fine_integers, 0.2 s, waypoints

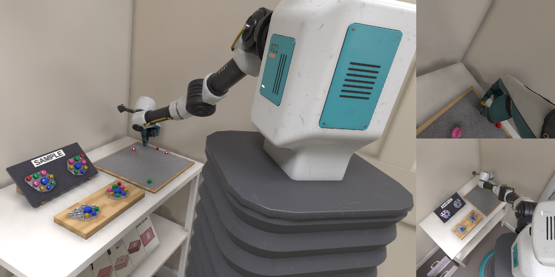R 218 -767 25, 0 0 -100, -34 -94 0, 1, tips 15 35 123, 16 57 124, 7 44 63, -10 41 57, -22 41 51. Base. Camera 316 467 591, -27 -88 -38, -96 23 15
21827,-76710,2541,-30920,5418,-46,60,1513,3536,12325,1601,5743,12436,678,4448,6309,-956,4142,5676,-2154,4089,5147,0,0,0

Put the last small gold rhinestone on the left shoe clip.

21844,-76713,2837,-30918,5420,-42,0,1617,4325,12097,1713,4966,12149,676,4485,6258,-1010,4218,5610,-2129,4128,5131,4,-1,2
